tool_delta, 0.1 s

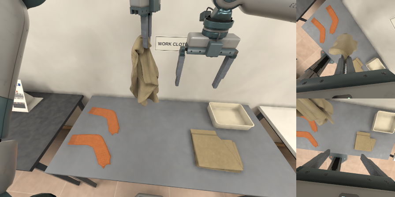R 180 267 350, 0 100 0, 100 0 -10, 128. L -7 197 541, 0 100 0, 59 0 81, 6. Base. Head 6 45. Camera 1658, 0 71 71, 100 0 0

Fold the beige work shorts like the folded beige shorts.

R500500500 L500500499500500500499 B500500500
